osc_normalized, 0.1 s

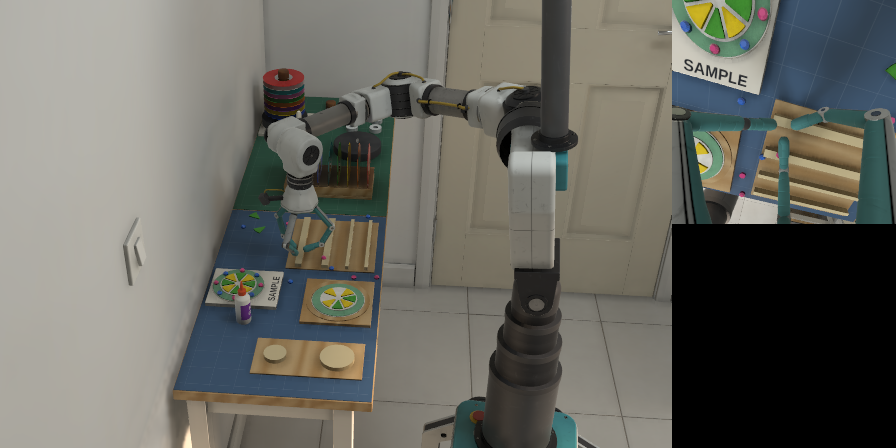R 554 -108 776, 3 4 -100, -14 -99 -5, 21, tips 0 -17 167, 15 9 168, -15 8 168. Base. Camera 109 1666 2099, 16 -81 -56, -98 -20 0

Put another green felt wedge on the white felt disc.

[0.074, -0.065, -0.001, -0.007, -0.004, 0.224, 0.76, 0.000, 0.000, 0.000, 0.000, 0.000, 0.000, 0.000, 0.000, 0.000, 0.000, 0.000, 0.000]
